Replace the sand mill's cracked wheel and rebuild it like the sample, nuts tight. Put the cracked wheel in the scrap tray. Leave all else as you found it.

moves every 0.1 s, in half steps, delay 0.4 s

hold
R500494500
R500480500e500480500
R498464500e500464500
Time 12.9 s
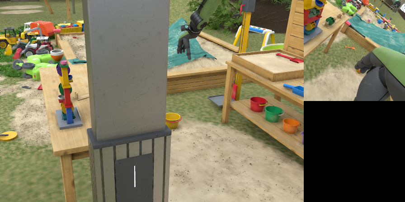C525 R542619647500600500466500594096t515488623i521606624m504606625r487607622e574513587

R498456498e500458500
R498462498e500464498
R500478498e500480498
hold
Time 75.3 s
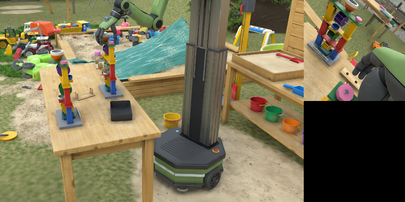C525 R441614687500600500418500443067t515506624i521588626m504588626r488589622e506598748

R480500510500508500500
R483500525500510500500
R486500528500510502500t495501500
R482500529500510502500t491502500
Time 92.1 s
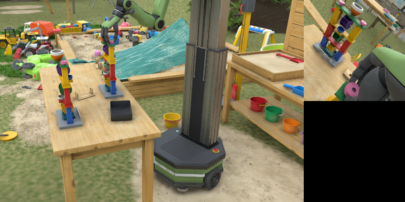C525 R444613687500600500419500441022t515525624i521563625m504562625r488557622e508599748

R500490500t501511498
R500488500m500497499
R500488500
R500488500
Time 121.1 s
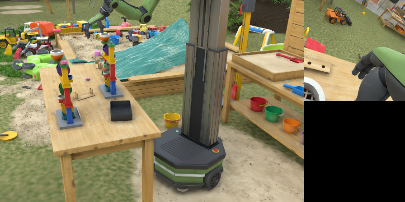C525 R418614719500600500400500500062t518511625i522588626m504588626r488588622e489592772

R527500520500504500500t494498500
R525500526500506500500t493500500
R521498529500508500500t494502500
R516498522500508500500t498503500
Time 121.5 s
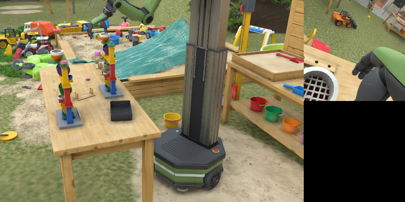C525 R424614719500600500400500496070t521502624i522588626m504588626r488588622e492593773

R510500512t501503500
hold
hold
hold
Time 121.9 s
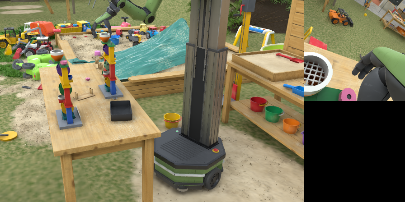C525 R428613724500600500400500501070t513503624i522588626m504588626r488588622e495593779

R503500495500498500500t500509500i499495499m500492499r500493500
R506498489500494500500t500514500i499491499m500488499r500488500
R509496487500492500500t500513501i500489500m500488500r500489500
R509498487500492500500t500511500i500488500m500488500r500488500
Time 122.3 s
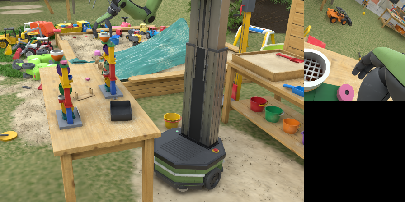C525 R429613725500600500400500502068t515505624i522588626m504588626r488588622e495593780

R509498487500492500500t500509500i500488500m500488500r500488500
R508498489500494500500t500496500i500488500m500488500r500487500
R506498493500496500500t500499500i500491500m500496500r500495500
Rt501506499i500498499r500497499
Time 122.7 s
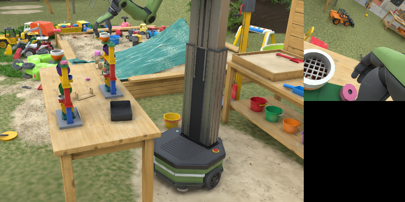C525 R430613723500600500400500497041t515519625i521576625m504574625r488575622e496594778

Rt501514498i500498499m500500499r500498500
Rt500503500i500497500m500496500r500497500
Rt500498500i500498501
Rt500501500i500502500m500499500r500498500
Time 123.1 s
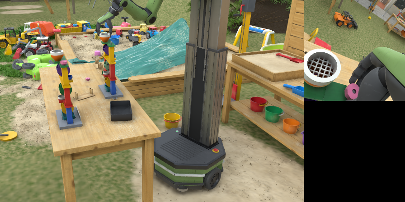C525 R431613721500600500400500494029t515521624i521564625m504565625r487564622e497594777

Rt500508499i500500499m500501500r500498500
Rt501514497i500496498m500500499
Rt501514497i500495499m500498499
Rt500514497i500495499
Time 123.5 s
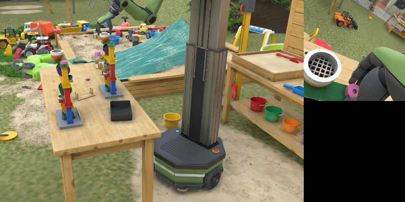C525 R431613721500600500400500494025t515523624i521563625m504563626r488561622e497594777

Ri500494498m500496498
hold
hold
R500498500m500497499
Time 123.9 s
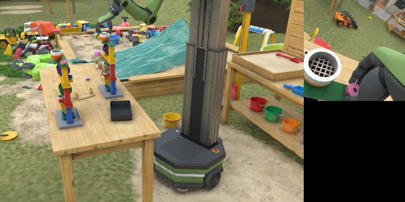C525 R432613721500600500400500494022t516526624i521563625m504564625r488560622e497594777

R500494500i499496499
R500490500
R500488500500502500500
R500488500
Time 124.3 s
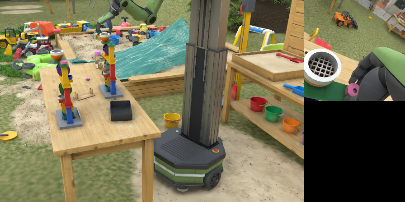C525 R432613721500600500400500494021t516526624i521562624m504563625r488560622e497594777

R500488500500502500500
R500488500
R500488500500502500500
R500488500500502500500i500493498
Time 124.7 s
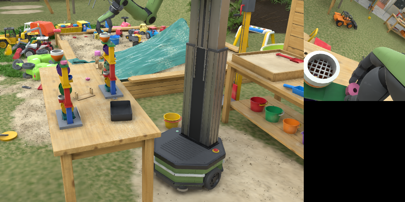C525 R432610721500600500400500495021t516527624i521563625m504564625r488560622e496594777

R500492500
hold
hold
R486498499500502502500
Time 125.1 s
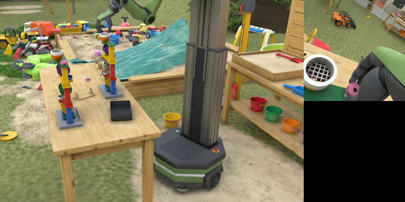C525 R432608721500600500400500496021t515527624i521563625m504564625r488560622e495594776

R470498498
R451498498501504504500
R437500499503504505500
R420504504504506503500
R408508510504510503500
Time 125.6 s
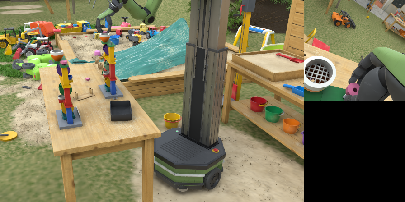C525 R430607721499600500400499497021t515527624i521563625m504564625r488560622e493593776

R401514515504512503500
R398518520504512503500
R399522526502512500500
R400524531502512500500
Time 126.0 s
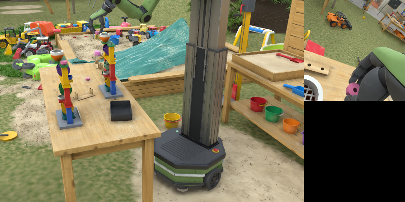C525 R416608721497600502400497501021t515527624i521563625m504564625r488560622e485589772

R405528538502512498500
R405530544500514498500
R408530551500514500500
R414528554498514500500
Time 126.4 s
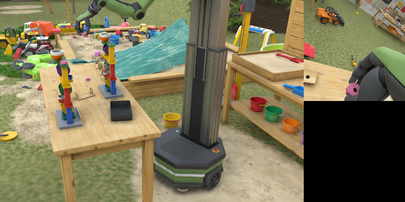C525 R395612726498600504400497509021t515527624i521563625m504564625r488560622e475583766

R424526554496512499500
R434522552494512501500
R452516545494510501500
R469510534496508501500
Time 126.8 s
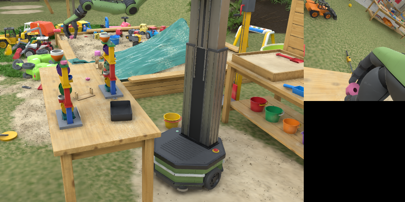C525 R375618734500600505402499518021t515527624i521563625m504564625r488560622e465573761

R484506519498504502500
hold
hold
hold
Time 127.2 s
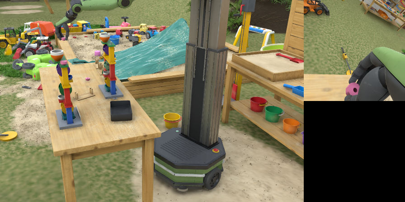C525 R363623744501600501404501526021t515527624i521563625m504564625r488560622e457561756

hold
R502508500e502510502
R502518500e502520502
R500528500e500530500
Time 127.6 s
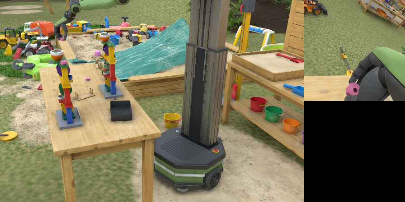C525 R362623745501600500404501527021t515527624i521563625m504564625r488560622e456560756

R498534498e500534500
R498542498e500542500
R500548498e500544498
R500556500e498544498
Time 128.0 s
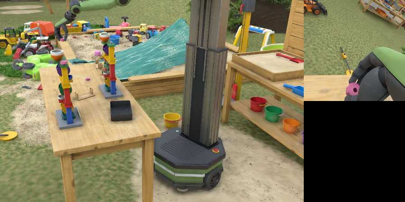C525 R362626746501600500404501527021t515527624i521563625m504564625r488560622e456564756

R500556500e498544498
R500554500e500546498
R500548498e500546500
R500544498e500546500
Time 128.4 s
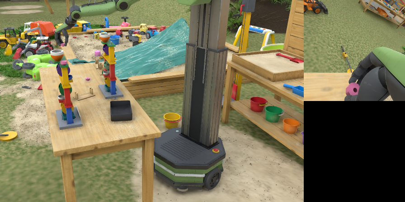C525 R362635745501600500404501527021t515527624i521563625m504564625r488560622e456573756

R500546498e500546500
R500548500e500546500
R498548500e500546500
R498548500e500546500
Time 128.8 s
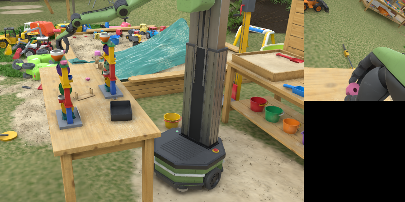C525 R362646745501600500404501527021t515527624i521563625m504564625r488560622e456583756

R500548500e500546500
R500546500e500548500
R500546498e500546500
R500546498e500546500
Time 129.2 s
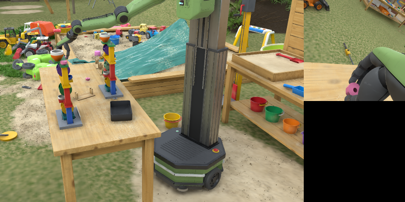C525 R362656745501600500404501527021t515527624i521563625m504564625r488560622e456593756

R500546498e500546500
R500548500e500546500
R500548500e500546500
R500548500e500546500
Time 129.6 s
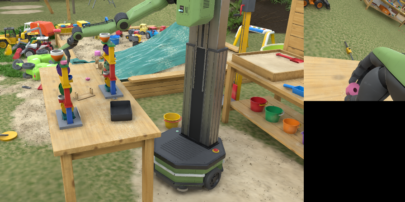C525 R362666746501600500404501527021t515527624i521563625m504564625r488560622e456603756

R498546500e500546500
R500548500e500546500
R500546498e500546500
R500546498e500548500
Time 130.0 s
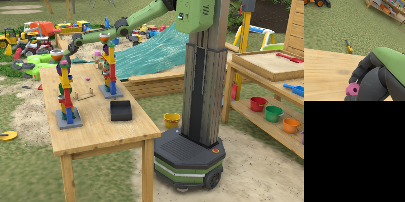C525 R362676745501600500404501527021t515527624i521563625m504564625r488560622e456613756

R498540498e502548502
R500534500e501548504
R500524500e502534502
R500514500e500516500
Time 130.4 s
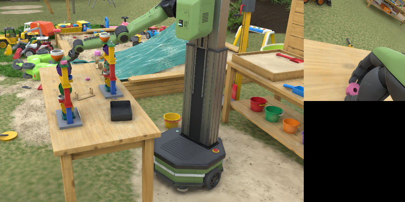C525 R362686745501600500404501527021t515527624i521563625m504564625r488560622e456623756

R500504500
hold
hold
hold
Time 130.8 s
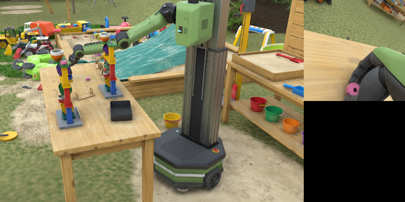C525 R362692745501600500404501527021t515527624i521563625m504564625r488560622e456630756

Rt500508498i499495498m500497499
Rt500502500i500498500m500499500
Rt500499500i500501500m500501500r500501500
Rt500498500i500502500m500503500r500503500
Rt500497500i500504500m500504500r500504500
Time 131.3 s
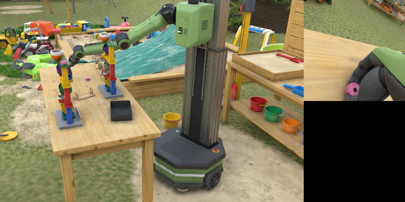C525 R362693745501600500404501527021t515527624i521563625m504564625r488560622e456630756

Rt500496500i500505500m500505500r500506500
Rt500492500i500511501m500510500r500513500
Rr500513500
Ri500507500r500510500
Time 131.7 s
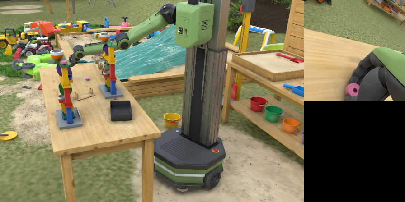C525 R362693745501600500404501527026t515524624i521565625m504567625r488562622e456630756

hold
hold
hold
hold
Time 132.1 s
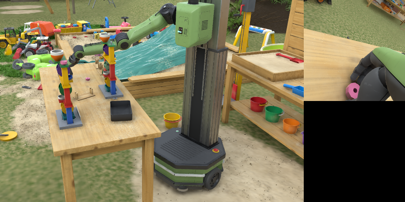C525 R362693745501600500404501527044t515517624i521576626m504577625r487576622e456630756

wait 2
R500496500
R500486500e500486500
R500476500e500474500
R500466500e500464500
R502462500e502464500
R502454500e502462502
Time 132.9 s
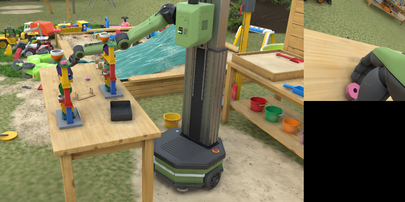C525 R362692745501600500404501527045t515517624i521577625m504577625r487578622e456630756

R500448500e502460502
R500452500e500458502
R500456500e500458500
R502458500e500458500
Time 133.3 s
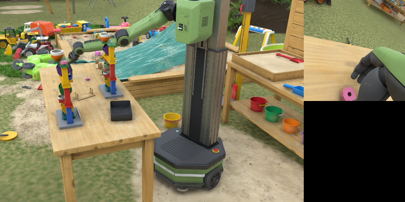C525 R362685745501600500404501527045t515517624i521577625m504577625r487578622e456622757

R500456500e500456500
R502456500e500458500
R500454500e500456500
R502458500e500456500
